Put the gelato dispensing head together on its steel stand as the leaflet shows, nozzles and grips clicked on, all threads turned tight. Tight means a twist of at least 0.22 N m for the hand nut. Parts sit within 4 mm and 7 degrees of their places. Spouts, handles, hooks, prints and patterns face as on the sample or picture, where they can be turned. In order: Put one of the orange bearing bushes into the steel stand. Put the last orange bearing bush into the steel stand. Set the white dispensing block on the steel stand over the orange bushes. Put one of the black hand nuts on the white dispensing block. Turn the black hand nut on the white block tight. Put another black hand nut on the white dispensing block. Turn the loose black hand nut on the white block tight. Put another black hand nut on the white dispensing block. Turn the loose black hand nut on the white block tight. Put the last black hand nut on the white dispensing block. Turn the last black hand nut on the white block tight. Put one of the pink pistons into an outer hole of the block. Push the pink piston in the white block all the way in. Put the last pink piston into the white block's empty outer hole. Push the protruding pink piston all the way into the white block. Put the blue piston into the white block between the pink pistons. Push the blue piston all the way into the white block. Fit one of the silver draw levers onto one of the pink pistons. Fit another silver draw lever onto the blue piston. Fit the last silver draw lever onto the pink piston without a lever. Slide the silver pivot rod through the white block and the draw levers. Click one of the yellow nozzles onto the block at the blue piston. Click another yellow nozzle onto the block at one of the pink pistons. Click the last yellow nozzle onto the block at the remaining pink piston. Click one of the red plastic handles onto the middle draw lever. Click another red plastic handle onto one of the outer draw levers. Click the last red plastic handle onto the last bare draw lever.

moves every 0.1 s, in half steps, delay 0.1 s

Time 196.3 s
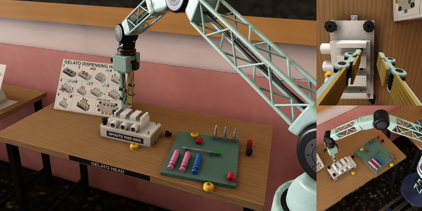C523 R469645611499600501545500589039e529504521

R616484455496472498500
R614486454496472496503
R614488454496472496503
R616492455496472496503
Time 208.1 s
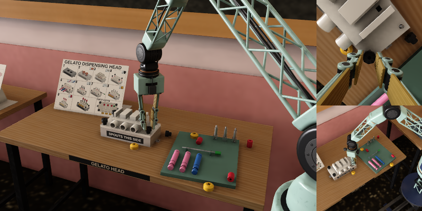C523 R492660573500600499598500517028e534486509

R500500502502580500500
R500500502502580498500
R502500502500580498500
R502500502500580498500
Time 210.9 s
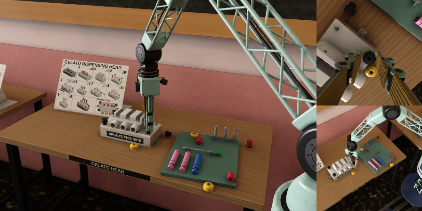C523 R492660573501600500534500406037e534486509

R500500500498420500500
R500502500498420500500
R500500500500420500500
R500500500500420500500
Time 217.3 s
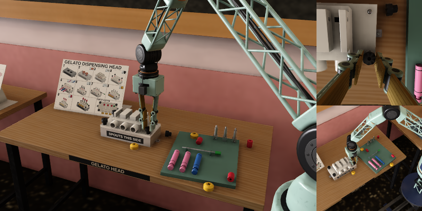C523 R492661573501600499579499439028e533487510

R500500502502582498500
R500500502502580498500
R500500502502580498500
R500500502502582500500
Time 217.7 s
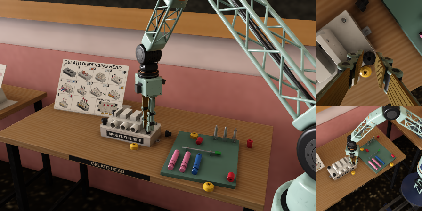C523 R492661573501600499530499404028e533487510

R500500502502582500500
R500500502502580498500
R500500502502580498500
R500500502502578498500
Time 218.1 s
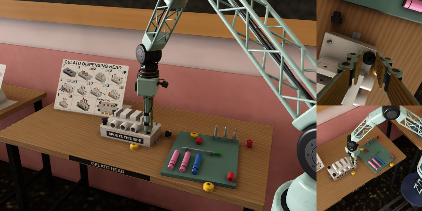C523 R492661573501600499469499405028e533487510

R500500502504570500500
R500500502504546500500
hold
hold
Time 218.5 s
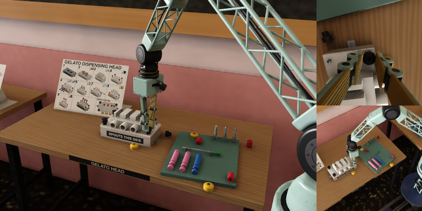C523 R492661573501600499438500422028e533487510

R500500500500500500500
hold
hold
hold
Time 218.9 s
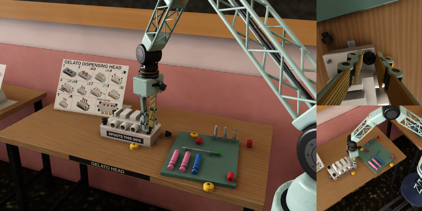C523 R492661573500600499438500422028e533487510

R500500500500498500510
R500500502502496500508
R500500504504492500500
R500498502502468500500
R500500500500442500500
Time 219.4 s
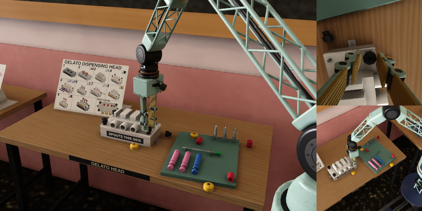C523 R492661574500600501443501418037e533486509

R500500500500428500500
R500500500500422500500
R500500500500418498500
R500502500500418498500
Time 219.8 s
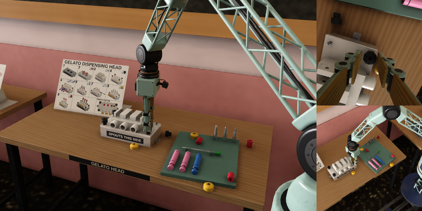C523 R492660574500600501494501400037e533486509

R500500500500418500500
R500500500498418500500
R500500500498420500500
R500502500500420500500
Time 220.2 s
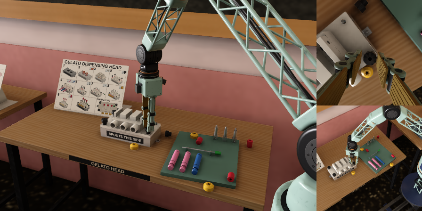C523 R492661574500600500554500416037e533486509

R502498500500418500500
R500498500500418498500
R500500500500420498500
R500502500500420500500
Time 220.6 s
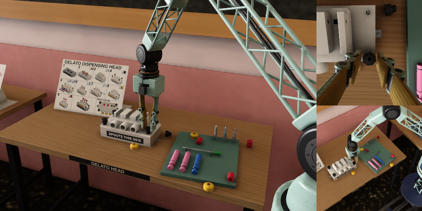C523 R492661574501600501593500462037e533486509

R500500500498418500500
R500500500498418500500
R498500500500420500500
R500500500500420500500
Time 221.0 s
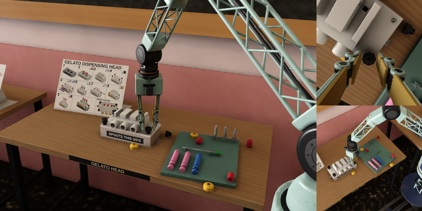C523 R491661574501600500599499516037e533486509

R500500500500418498500
R500500500500418498500
R500500500500418500500
R500500500500420500500
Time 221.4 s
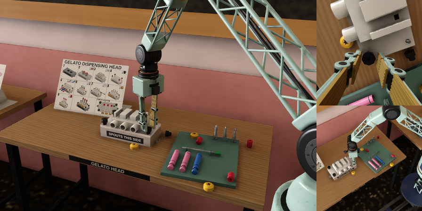C523 R491661574501600501566499575037e533486509

R500500500500420500500
R500500500498418500500
R502500500498418498500
R500500502500420498500
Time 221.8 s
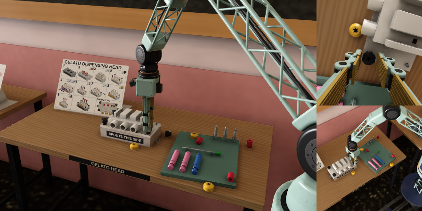C523 R492661574501600500510500600037e533486509

R498500500500420500500
R500500500500418500500
R500500500500418500500
R500498500500418500500
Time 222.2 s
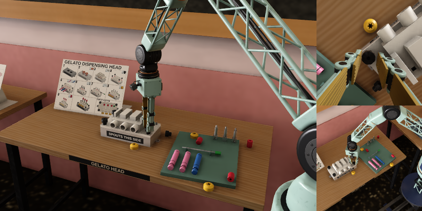C523 R492661574501600501450500587037e533486509

R500500500500420500500
R500500500498420500500
R500500500498418498500
R500500500500418500500
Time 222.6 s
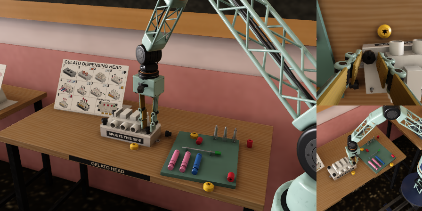C523 R491660574501600501409500542037e533486509

R500500500500420500500
R502500500500422500500
R500502500500426500500
R500498500500444500500
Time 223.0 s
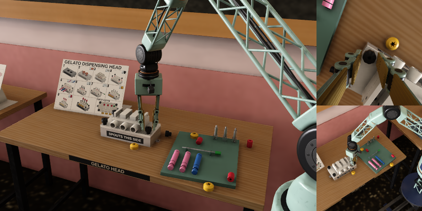C523 R492661574500600501401501483037e533486509

R500496500500472500500
R500496500
R500498500500502500500
R500498500500506500486
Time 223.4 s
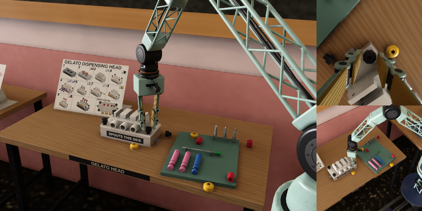C523 R491660574500600501407501464037e534486509

R500500500
R500500500500518500500
R502500500500544500500
R500500500500566500500
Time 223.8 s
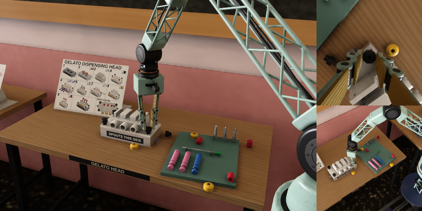C523 R491660574500600501403501475030e534485509

R500500500500578500500
R500500500500582500490
R500500500500582500500
R500500500500580500500
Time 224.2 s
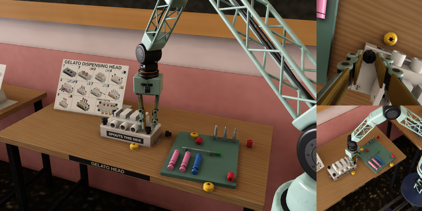C523 R492660574501600501406501533030e533486509

R500502500502580500500
R498502500502582500500
R498502500502582502500
R498502502500582502500
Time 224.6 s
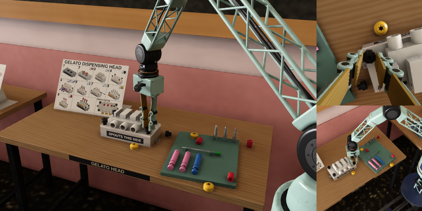C523 R492660574502600501442500582030e533486509

R498502502502582502500
R498502502502582502500
R498502502502582502500
R498502504504582502500
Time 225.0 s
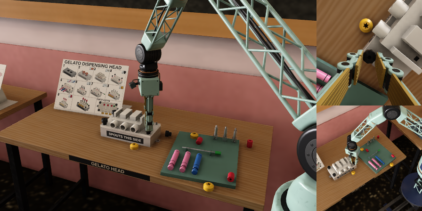C523 R492660573501600500501500600030e533486509

R498502504504582502500
R498502504504582502500
R498502504504582500500
R498502504504582500500
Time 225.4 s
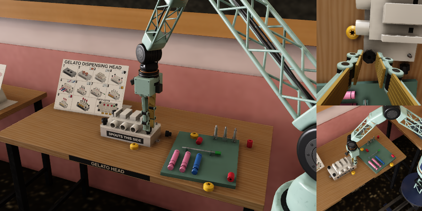C523 R492660573501600499559500581030e534486509

R498502506504582500500
R498502506504582500500
R498502506504582498500
R498502506504582498500
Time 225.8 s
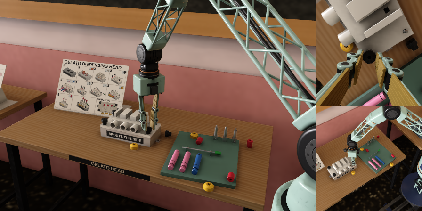C523 R492660573500600499595500531030e534486509

R500502506504580498500
R500502506504580500500
R500502506502578498500
R500502506502570498500
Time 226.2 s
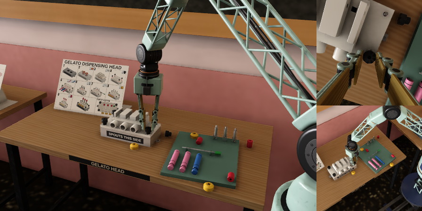C523 R491660573500600500596500471030e533486509

R502502506502544500500
R502502506502516500500
hold
hold
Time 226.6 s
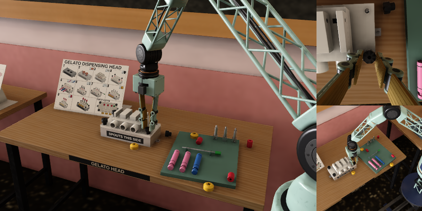C523 R491660573500600500584500446030e534486509

R502500506502516500500
R502500506502532500500
R502500506502542500500
R502500506502548500500
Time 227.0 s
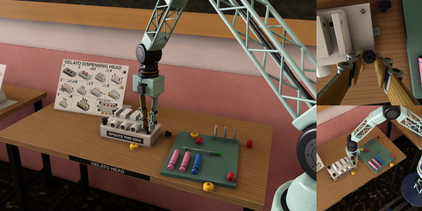C523 R491660573500600500575500433030e534486509

R502500506502550498500
R502500506502552498500
R504500504502552500500
R504500504502552500500
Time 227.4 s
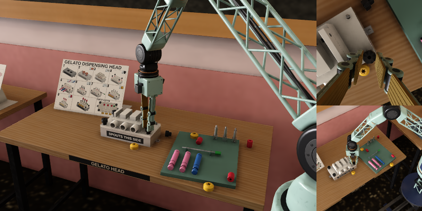C523 R491660573500600500544500410030e533486509

R504500504502552500500
R504500504502552498500
R502500504502552500500
R500500504502552500500
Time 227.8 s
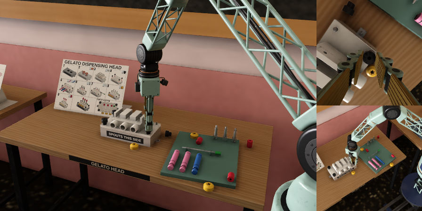C523 R492660573500600500511500401028e534486509

R500500504502552500500
R500500500500492500504
hold
R500500500500484500500
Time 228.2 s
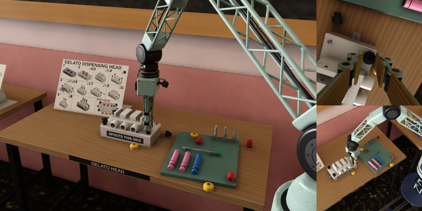C523 R492660573500600500489500401028e534486509

hold
hold
R500500500500510500500
R500500500500522500500
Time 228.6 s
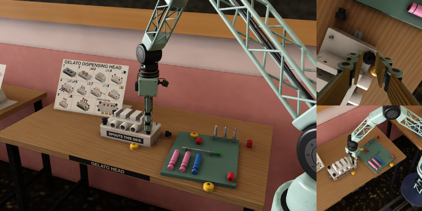C523 R492660573501600500493500400028e534486509

R500500500500520500500
hold
hold
R500500500500518500500
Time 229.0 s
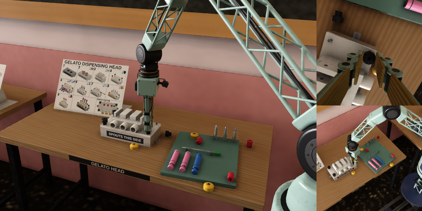C523 R492660573501600500486500401028e534486509

R500500500500528500500
R500500500500522500500
hold
hold
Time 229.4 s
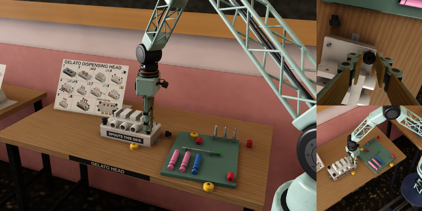C523 R492660573501600500475500403028e534486509

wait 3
R500500502
hold
hold
R500500502500518500500
R500500502500528500500
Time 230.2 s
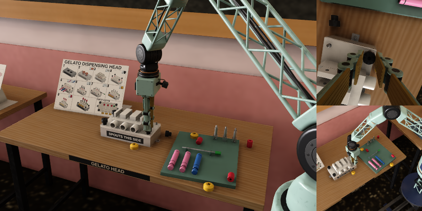C523 R492660573501600500471500404028e534486509

R500500502500524500500
hold
hold
R502500502502506500510
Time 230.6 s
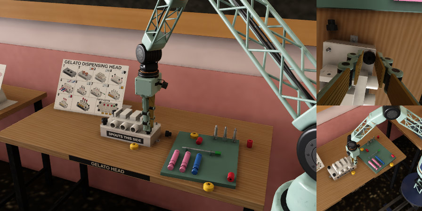C523 R492660573501600500463500407028e533486509

hold
hold
R500500500500504500500
R498496500
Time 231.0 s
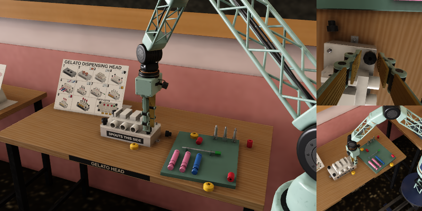C523 R492660573500600500462500408039e534486509

R500486500
R502474502
R513464511500498500500
R526460526500494500503
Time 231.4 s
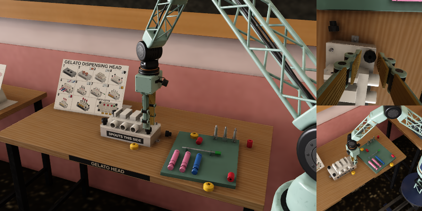C523 R493655574500600500462500408039e536483508

R549470548500488500500
R565490565498482500505
R577522574498480500500
R575546574500482500500
